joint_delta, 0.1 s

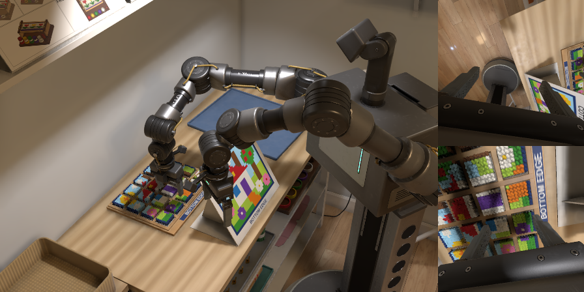R joints 93 45 -116 84 -72 5 95, 532 -418 86, -7 -5 -100, -56 83 0, 77. L joints 136 -13 -139 84 -30 50 -166, 536 -18 337, 0 0 -100, 0 -100 0, 110. Torso joints 749. Base. Camera 959 887 1330, -34 -71 -61, -89 45 -3

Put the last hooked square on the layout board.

R537568487503478510431533 L500500500501500499501500 B500500500
